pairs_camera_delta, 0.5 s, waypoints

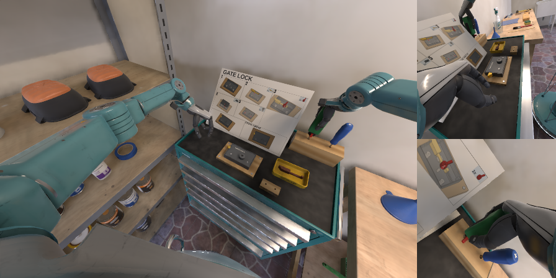R 459 -65 585, 5 70 71, 38 -67 64, 45, tips 28 16 124, 23 78 126, 6 74 125. L -18 -19 636, 5 93 37, -99 9 -8, 13, tips 15 -27 125, 16 -66 125, 6 -43 74. Base. Camera 542, 0 -69 -73

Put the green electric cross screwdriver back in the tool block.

R: position x=+0 y=-45 z=-49 grip=+11 thumb thumb_x=-12 thumb_y=-5 thumb_z=+0 index index_x=+1 index_y=+5 index_z=+0 middle middle_x=+0 middle_y=+9 middle_z=+0 | L: position x=+1 y=-4 z=-2 grip=+5 thumb thumb_x=+0 thumb_y=+5 thumb_z=-1 index index_x=-1 index_y=-6 index_z=+0 middle middle_x=+0 middle_y=+0 middle_z=+0 | base forward=+0 left=+0 turn_left=+0.0
